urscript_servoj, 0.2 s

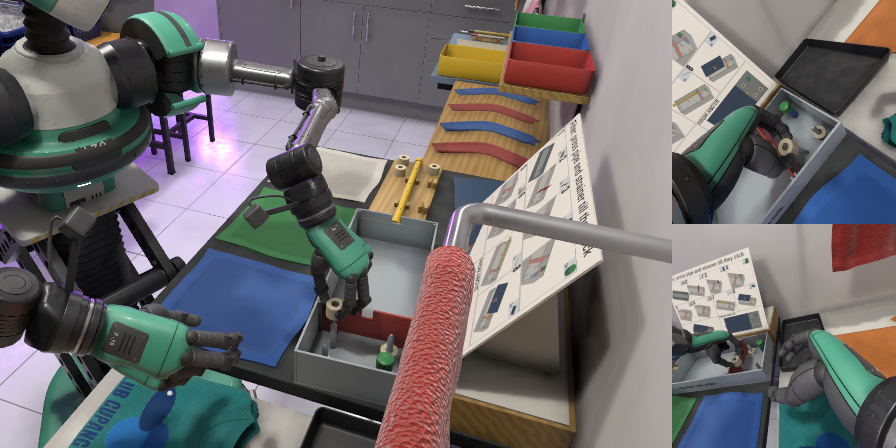R joints 138 46 -148 102 -164 -16 -27, 568 -97 181, -11 78 -62, 99 14 0, 50, tips 15 14 125, 24 79 126, 6 79 125, -10 40 66, -21 39 60. L joints 94 40 -88 98 55 -75 68, 589 113 100, -4 -1 -100, -99 -9 4, 19, tips 15 -29 124, 24 -62 125, 6 -64 125, -10 -42 56, -22 -42 51. Torso joints 225. Base. Camera 969 -353 664, -53 63 -57, 75 66 4
servoj([2.4105, 0.8045, -2.5745, 1.7730, -2.8573, -0.2861, -0.4702]) # right
rq_move(121) # right
set_thumb([0.015, 0.014, 0.125]) # right
set_index([0.024, 0.079, 0.126]) # right
set_middle([0.006, 0.079, 0.125]) # right
set_ring([-0.010, 0.040, 0.066]) # right
set_little([-0.021, 0.039, 0.060]) # right
servoj([1.6458, 0.6976, -1.5415, 1.7190, 0.9624, -1.3011, 1.1936]) # left
rq_move(204) # left
set_thumb([0.015, -0.029, 0.124]) # left
set_index([0.024, -0.062, 0.125]) # left
set_middle([0.006, -0.064, 0.125]) # left
set_ring([-0.010, -0.042, 0.056]) # left
set_little([-0.022, -0.042, 0.051]) # left
set_torso([0.225])
set_base([0.000, 0.000, 0.0000])

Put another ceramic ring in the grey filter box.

servoj([2.4107, 0.8057, -2.5745, 1.7732, -2.8575, -0.2871, -0.4706]) # right
set_thumb([0.015, 0.013, 0.124]) # right
set_index([0.023, 0.079, 0.126]) # right
set_middle([0.007, 0.079, 0.125]) # right
servoj([1.6339, 0.6985, -1.5443, 1.7200, 0.9471, -1.2875, 1.2029]) # left
rq_move(243) # left
set_thumb([0.016, -0.044, 0.120]) # left
set_index([0.022, -0.056, 0.123]) # left
set_middle([0.006, -0.057, 0.122]) # left
set_ring([-0.010, -0.042, 0.057]) # left
set_base([0.000, 0.000, 0.0002])
